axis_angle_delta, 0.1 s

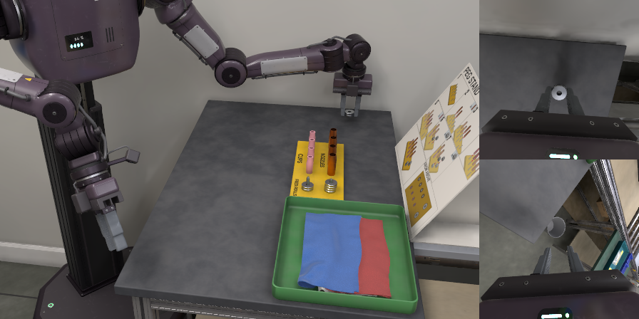R 574 -193 943, 53 0 -85, 85 0 53, 31. L 358 696 867, -6 7 -100, 75 66 0, 29. Base. Camera 1357 -510 1604, -68 53 -51, 62 79 -1

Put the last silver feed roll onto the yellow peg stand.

right position: 0.0 0.0 0.0; rotation: 0.99 -0.08 0.09 0.1
left position: 2.9 -2.1 0.4; rotation: -0.79 -0.59 0.19 0.2; gripper: 0.0
